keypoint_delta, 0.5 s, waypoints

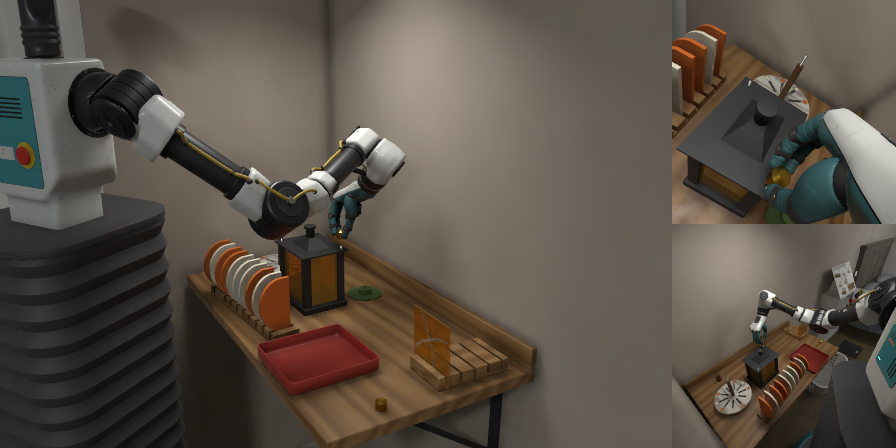R 7 469 1427, -17 98 -11, -55 0 83, 14, tips 15 32 124, 24 61 126, 6 62 125, -10 43 56, -22 42 51. Base. Camera 666, 0 30 95, 100 1 0

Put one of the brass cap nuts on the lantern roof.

R500512500493501511508501488t501511497i499495498m500495498r500500500l500500500 B500500500
